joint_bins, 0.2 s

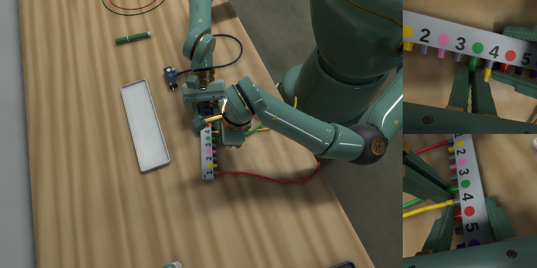R joints 118 17 -87 77 -98 51 -17, 727 67 17, 36 68 -64, 88 -47 0, 40. L joints 109 20 -58 76 115 -127 -114, 713 118 16, 24 -12 -96, -47 -88 0, 6. Torso joints 65. Camera 827 349 676, -10 -38 -92, -86 50 -11

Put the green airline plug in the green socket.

128 128 128 128 128 128 128 69 128 128 128 128 128 128 128 1 128
